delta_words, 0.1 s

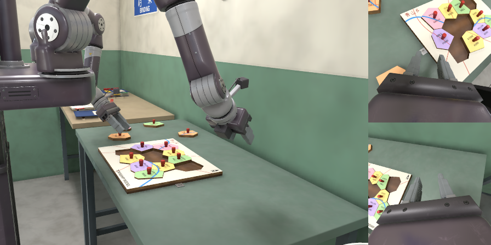R 158 239 800, 47 64 61, 79 0 -61, 42. L -245 354 1264, 70 68 -23, -31 0 -95, 42. Base. Camera 431, 1 25 97, 100 -2 0

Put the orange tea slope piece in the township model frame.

R right 0 tipaway 0 L left 30 down 2 away 46 ccw 5 B500500500
